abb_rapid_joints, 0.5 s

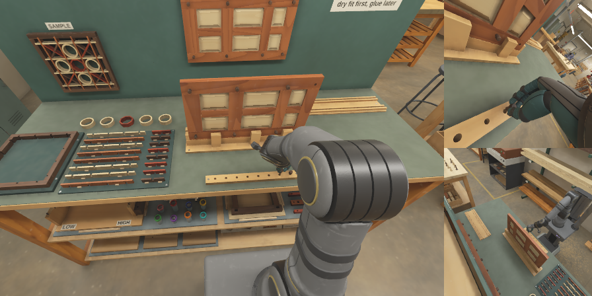R joints -5 9 -8 130 -58 33 106, 431 -100 898, 2 3 -100, 48 -88 -1, 5, tips 13 29 105, 20 46 105, 5 47 106. Torso joints 523. Base. Head -5 48. Camera 18 152 1493, 67 -6 -74, -9 -100 0
MoveAbsJ [-4.6,9.0,-8.4,129.6,-58.3,33.3,106.5], vmax, fine, tool0;
g_MoveTo 5.3;
Set_thumb [12.7,29.1,104.7];
Set_index [20.3,46.4,105.4];
Set_middle [5.0,47.5,105.6];
Set_torso [522.9];
Set_base [0.0,0.0,0.0];
Set_head [-5.0,48.1];

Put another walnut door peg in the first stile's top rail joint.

MoveAbsJ [12.4,15.1,-8.8,121.3,-30.1,9.8,104.9], vmax, fine, tool0;
g_MoveTo 0.0;
Set_thumb [13.6,41.1,100.7];
Set_index [19.0,41.2,103.6];
Set_middle [5.0,41.5,102.6];
Set_base [-0.1,0.2,0.0];
Set_head [-5.1,48.1];
